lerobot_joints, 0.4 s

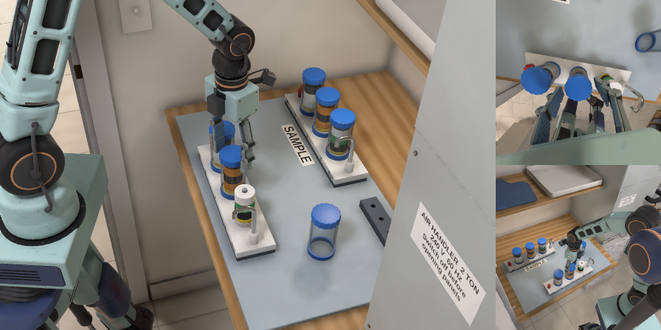R joints -38 18 -2 121 1 41 170, 350 237 155, 0 0 -100, 71 -70 0, 74. Torso joints 424. Base. Camera 430 -692 989, -4 73 -68, 100 6 1
{"j1.pos": -38.4, "j2.pos": 18.4, "j3.pos": -2.1, "j4.pos": 121.2, "j5.pos": 0.9, "j6.pos": 40.5, "j7.pos": 170.1, "grip.pos": 53, "t1.pos": 423.7, "forward.pos": 0.0, "left.pos": 0.0, "turn_left.pos": 0.0}

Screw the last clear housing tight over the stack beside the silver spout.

{"j1.pos": -35.2, "j2.pos": 15.3, "j3.pos": -0.2, "j4.pos": 118.7, "j5.pos": 0.0, "j6.pos": 46.1, "j7.pos": 156.2, "grip.pos": 55, "t1.pos": 423.8, "forward.pos": 0.1, "left.pos": -0.2, "turn_left.pos": 0.0}
